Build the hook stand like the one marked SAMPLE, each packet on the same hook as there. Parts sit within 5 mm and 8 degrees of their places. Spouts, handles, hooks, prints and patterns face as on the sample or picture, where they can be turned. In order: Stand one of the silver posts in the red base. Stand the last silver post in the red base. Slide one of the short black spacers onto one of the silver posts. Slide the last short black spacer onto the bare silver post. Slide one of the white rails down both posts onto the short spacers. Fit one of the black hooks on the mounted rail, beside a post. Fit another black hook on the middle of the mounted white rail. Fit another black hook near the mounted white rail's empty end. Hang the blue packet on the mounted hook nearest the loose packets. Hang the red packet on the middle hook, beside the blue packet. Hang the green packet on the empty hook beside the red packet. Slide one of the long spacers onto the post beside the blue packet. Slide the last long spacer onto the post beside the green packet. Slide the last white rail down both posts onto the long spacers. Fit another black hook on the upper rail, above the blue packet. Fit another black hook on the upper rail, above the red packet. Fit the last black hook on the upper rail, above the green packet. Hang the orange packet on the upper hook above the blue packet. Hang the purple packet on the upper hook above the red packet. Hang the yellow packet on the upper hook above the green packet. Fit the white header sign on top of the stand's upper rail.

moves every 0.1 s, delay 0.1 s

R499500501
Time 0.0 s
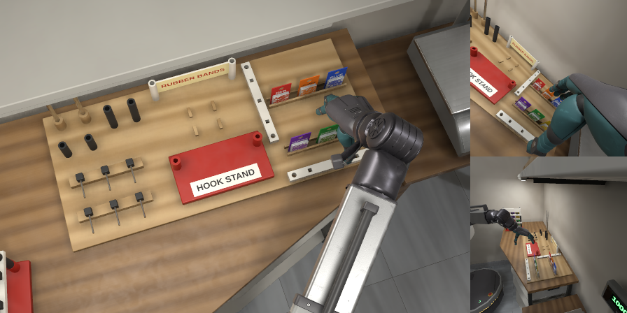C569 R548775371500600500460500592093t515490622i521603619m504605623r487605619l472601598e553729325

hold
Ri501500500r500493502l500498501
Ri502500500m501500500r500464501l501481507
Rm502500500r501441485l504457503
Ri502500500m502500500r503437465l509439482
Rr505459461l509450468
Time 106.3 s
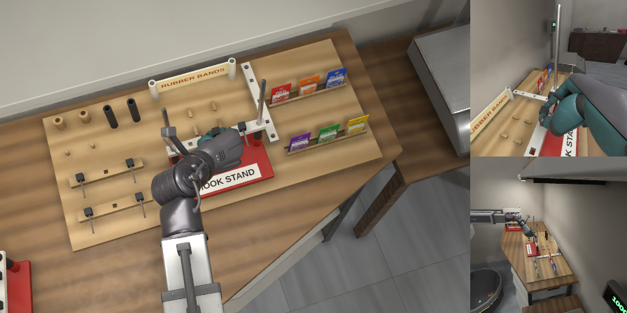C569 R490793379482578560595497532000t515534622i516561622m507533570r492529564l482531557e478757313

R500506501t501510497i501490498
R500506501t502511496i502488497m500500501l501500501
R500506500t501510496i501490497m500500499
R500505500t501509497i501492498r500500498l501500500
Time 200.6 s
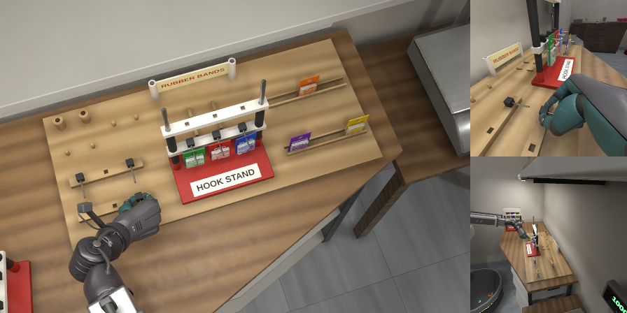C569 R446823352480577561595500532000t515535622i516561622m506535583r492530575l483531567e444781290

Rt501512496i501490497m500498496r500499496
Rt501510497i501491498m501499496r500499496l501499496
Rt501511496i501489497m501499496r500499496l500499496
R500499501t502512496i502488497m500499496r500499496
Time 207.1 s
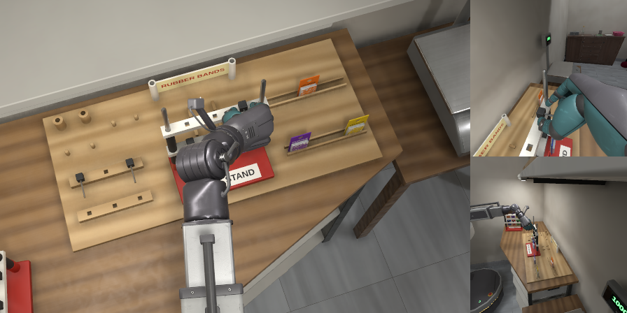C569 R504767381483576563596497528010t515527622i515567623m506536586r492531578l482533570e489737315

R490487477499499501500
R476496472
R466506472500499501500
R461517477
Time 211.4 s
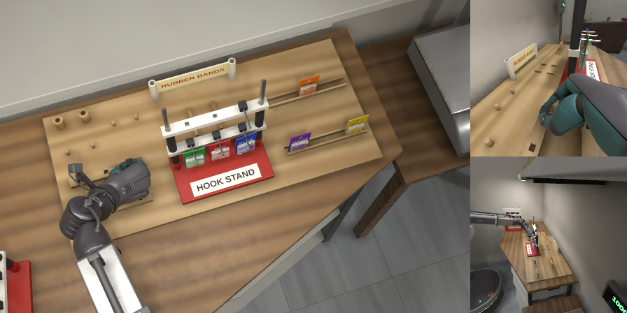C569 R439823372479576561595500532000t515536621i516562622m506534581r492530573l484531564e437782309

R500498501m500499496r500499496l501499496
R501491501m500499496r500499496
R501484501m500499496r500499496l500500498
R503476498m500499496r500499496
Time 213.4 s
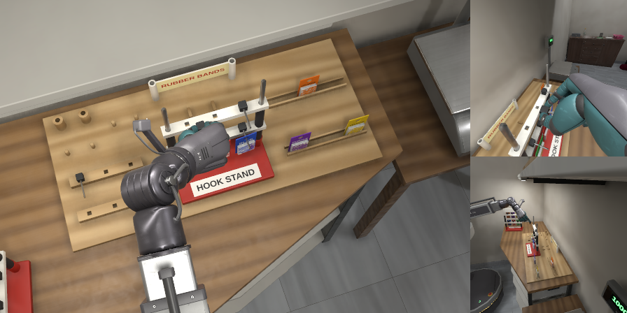C569 R485759368483578560595497532000t515536621i516562622m507533570r492528564l483531556e473730302

R512512527
R503516519
R499514511500500499500
R498508505
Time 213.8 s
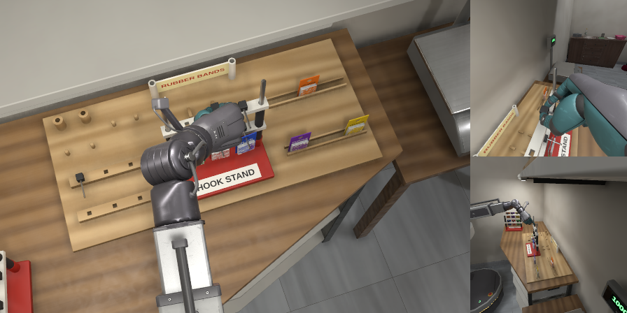C569 R490763378483578560595496532000t515536621i516562622m507533570r492528564l483531556e478732312

hold
hold
hold
R500502500500501500500
R500504500500502500500t502511496
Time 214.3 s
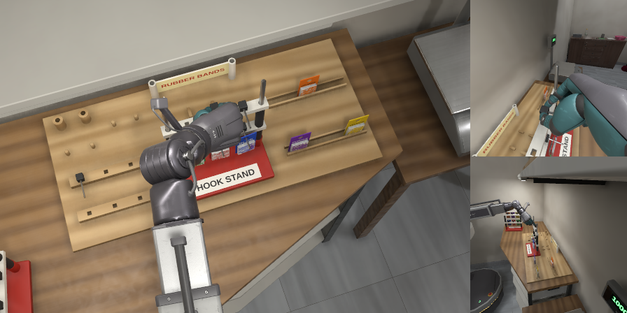C569 R489764379484578560595496531000t515536621i516562622m507533570r492528564l483531556e477734313

R499505500500502500500
R499505500500502500500
R500506500
R500506501499501500500
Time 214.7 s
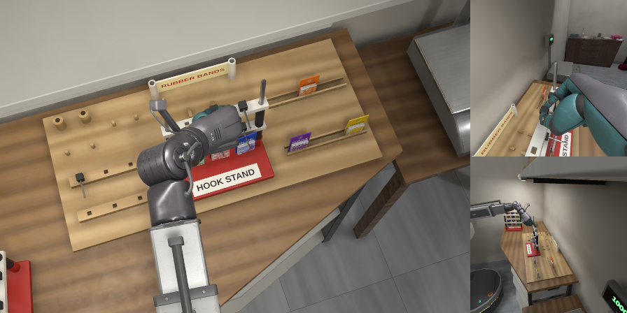C569 R489766379485578561596496529000t516536621i516562622m507533570r492528564l483531556e476735313

R500505501
R500505501
R501506501
R501506501
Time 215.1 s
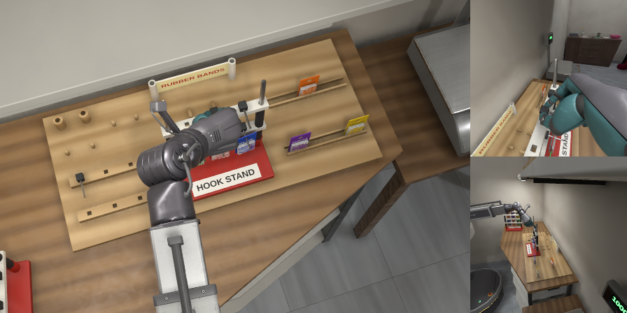C569 R489769379486579560596496528000t516536621i516562622m507533570r492528564l483531556e476737314

R500504500
hold
R500501501
hold
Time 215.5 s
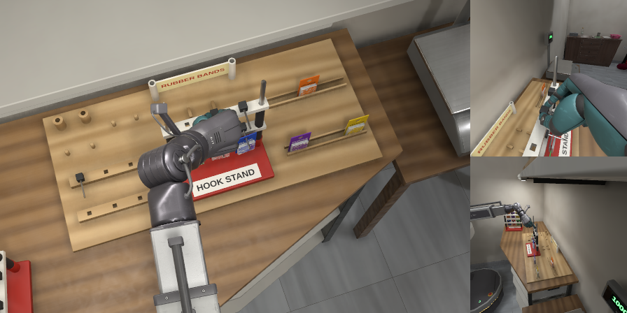C569 R489770379486579560596496528000t516536621i516562622m507533570r492528564l483531556e476738314

hold
Rt501506498i501493498
Rt500501500i500499500r500500499
Rt500499500i500501500r500500501
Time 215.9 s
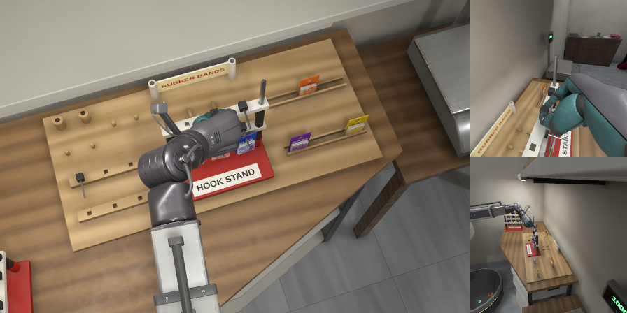C569 R489770379486579560596496528000t516536622i516562622m507533570r492528564l483531556e476738314

Rr499500500
Rt500499500i500501500r500500499
Rt500499500r500500499
Rt500496500i500503500m500500501r501500500l500500501
hold
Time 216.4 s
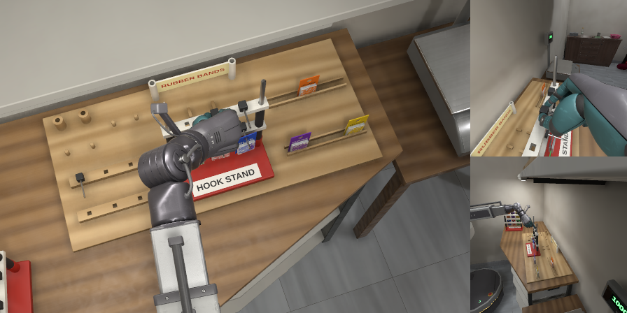C569 R489770379486579560596496528000t516534622i516565623m507533570r492528565l483531556e476738314

Rt500496500m500500503r500500503l500500503
Rt500496500m500502506r499501506l500500505
Ri499501500m500502507l500500506
Rt499498500i499500500m499500509l500500509
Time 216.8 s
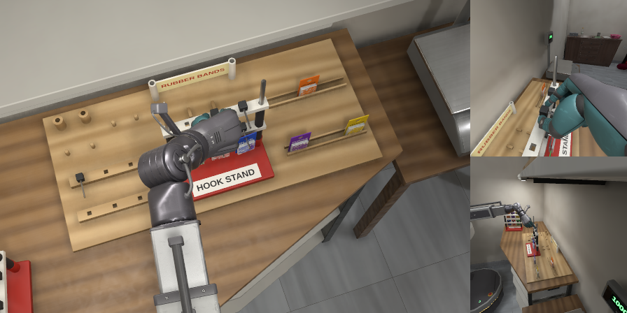C569 R489770379486579560596496528005t516530622i516567623m507533573r492529567l483531559e476738314

Rm499502510r500502505l500500505
Rm500501503r500502505
Rm500501503r500501503l500501502
Rm500501503r500501503l500501502
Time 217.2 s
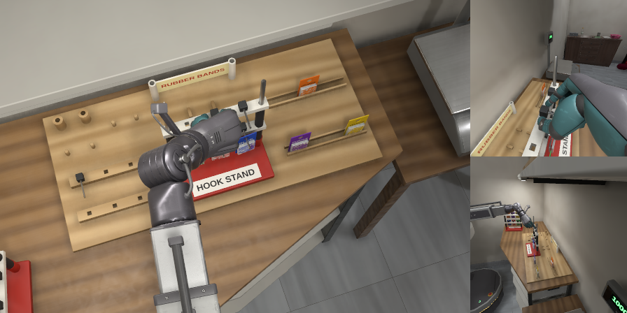C569 R489770379486579560596496528008t515528622i515567623m506535583r492531574l482531565e476738314

Rl500501505
Rr500500502
Rm500501501
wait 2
R501493495t500499500i500501500
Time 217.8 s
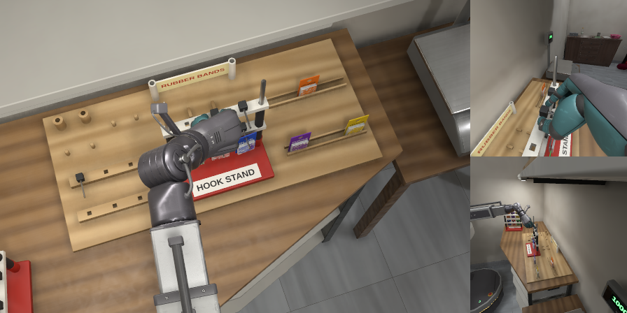C569 R489770379486579560596496528009t515528622i515567623m506536587r492531578l482532570e476738314

R502486489
R500482484
R495481480501500501500
R482489475501500502500
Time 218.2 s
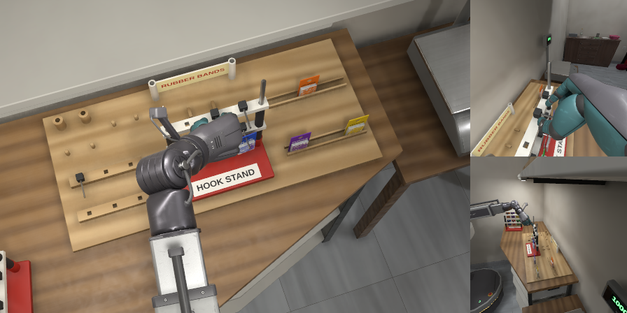C569 R489764373486579560596496528010t515527622i515568623m506536587r492531579l482532570e476734309

R469498473501500502500
R460509478
R457518485500500502500
R457525490
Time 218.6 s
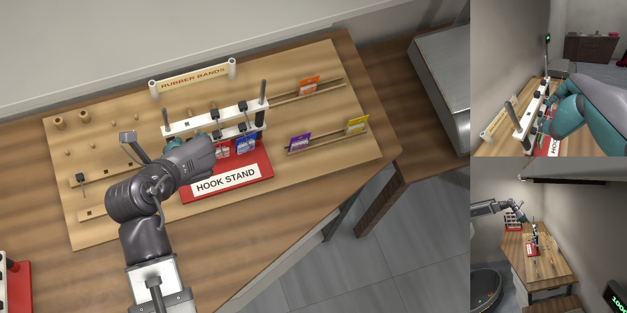C569 R475765362484577562596498528010t515527622i515568623m506536587r492531579l482532570e467733299

R458527492500499501500
R459529495
R459531496500499501500
R461532497
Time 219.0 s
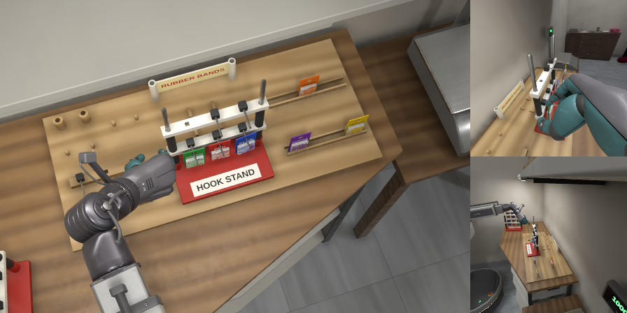C569 R456777359483577562596499528010t515527622i515568623m506536587r492531579l482532570e453743295

R462533498
R462534500499499501500
R462534500499498501500
R463534500
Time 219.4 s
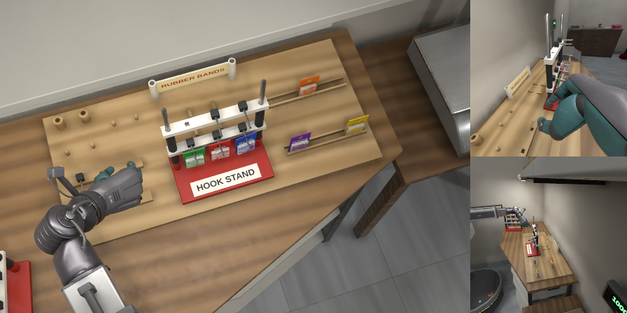C569 R439792358482576562596499529010t515527622i515568623m506536587r492531579l482532570e439754295

R464535501
R465536502500499500500
R466536502
R470533503
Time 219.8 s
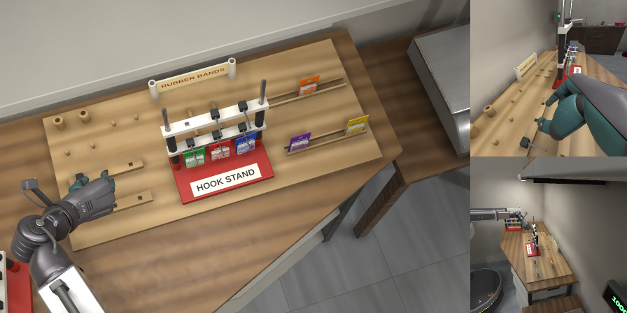C569 R423807358481576562595499530010t515527622i515568623m506536587r492531579l482532570e425767296

R476528505499498501500
R483523508
R491519511
R495515511
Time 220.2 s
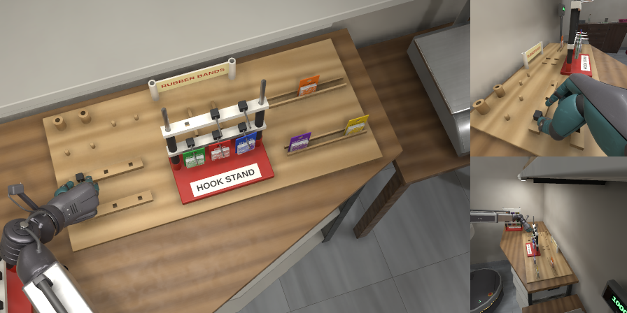C569 R413819360479576561595500532010t515527622i515568623m506536587r492531579l482532570e415778299

R497512510
R499507506
hold
hold
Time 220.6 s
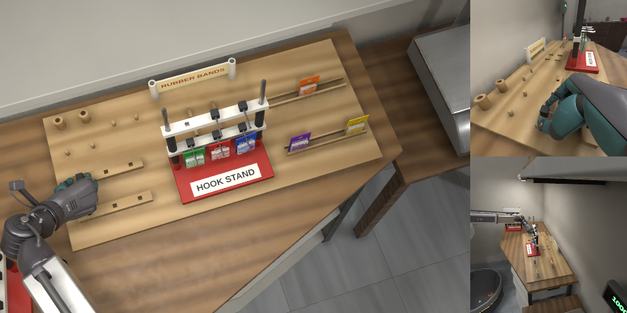C569 R412823363479576561595500532010t515527622i515568623m506536587r492531579l482532570e413783302

hold
hold
R501499501
hold
hold
R501500501
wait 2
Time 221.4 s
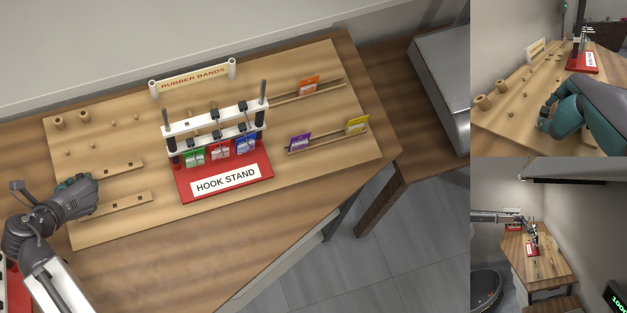C569 R412823363479576561595500532010t515527622i515568623m506536587r492531579l482532570e413782302

Rt500503500i500495499
R501501501t500505500i501494499
hold
Rt500504500i500501500
Rt500504500
hold
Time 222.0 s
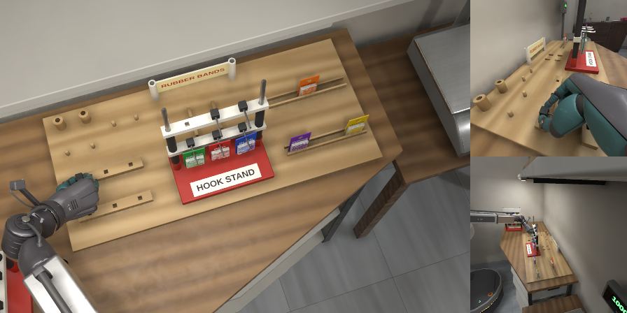C569 R412823363479576561595500532003t515532622i516563622m506536587r492531579l482532570e414782303

Rt501502499i500502500r500500499
Rt501506498i501496500m500499497r500499496l501500498
Rt501510496i501491498m500498496l501499496
Rm500498496r500499496l502499496
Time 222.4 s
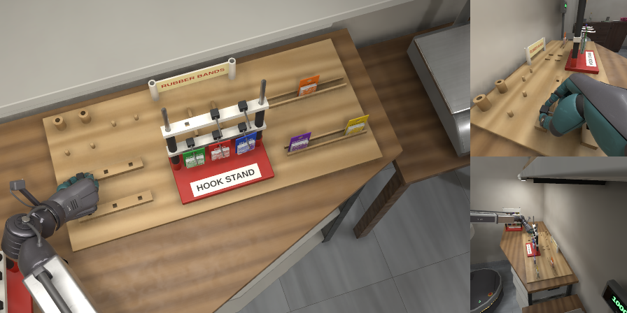C569 R412823363479576561595500532000t516535621i516565622m506536586r492531578l482532570e414782303

Rt501509497i501491498m500498496r500499496l502499496
Rm500498496r500499496l501499496
Rm500499496r500499496l501499496
Rm500499496r500499496l501499496
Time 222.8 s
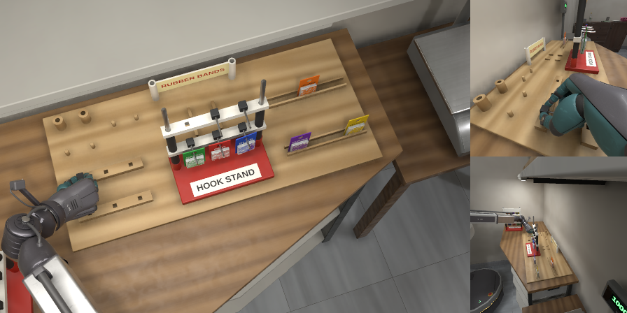C569 R412823363479576561595500532000t515537621i516563622m506534581r492530573l484531564e414782303

Rm500499496r500499496l501500497
Rm500499496r500499496l500500497
R501498501m500499496r500499496
R501492501m500499496r500499496l500500498
R501484501
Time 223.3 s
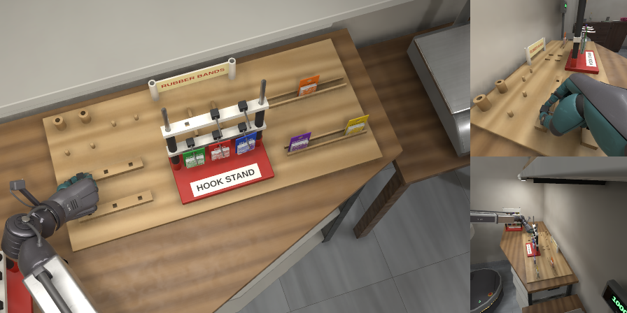C569 R412823363479576561595500532000t515537621i516563622m507532575r492528568l484530559e414782303

R505479500m500500497r500500497l500501499
R510476499
R519470498
R526465497500500499500m500500498r500501498
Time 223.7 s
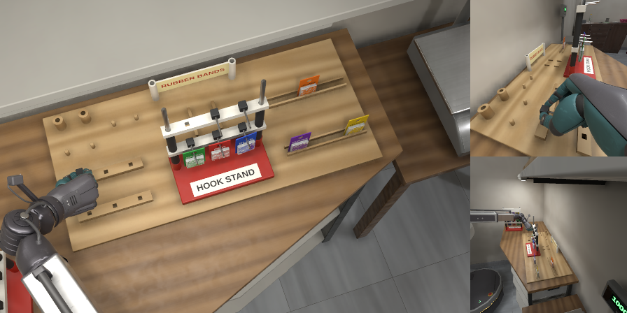C569 R414814363479576561595500532000t515537621i516563622m507532572r492528566l483531557e416775302

R531462497
R533463497
R534463496
R535464496500500499500
